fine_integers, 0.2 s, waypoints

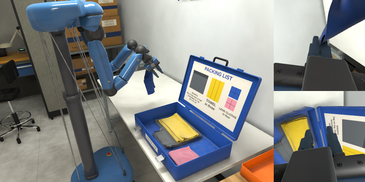R 485 -209 370, 57 0 -82, 82 1 57, 32. L 510 6 439, 72 35 -60, -69 35 -63, 6. Base. Camera -97 -1334 850, 31 85 -43, 93 -37 -7
48495,-20894,37028,18659,18883,5859,3189,50960,624,43899,-13971,17273,-2462,625,0,0,0

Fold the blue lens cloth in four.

48489,-20996,37025,18719,18976,5927,3189,51039,482,43823,-13941,17329,-2347,451,336,7818,-18
